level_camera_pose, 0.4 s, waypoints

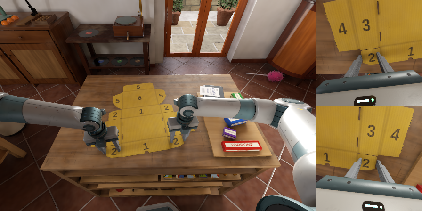R 103 673 359, -4 100 -1, 98 4 17, 58. L -228 673 299, 5 100 1, 98 -5 18, 57. Base. Head -9 49. Camera 686, 0 75 66, 100 0 0
R526668340496600499598504517058 L443668325505600501598495518057 B500500500 E500500

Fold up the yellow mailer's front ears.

R522663339493600498598507517056 L446663326507600501598493517056
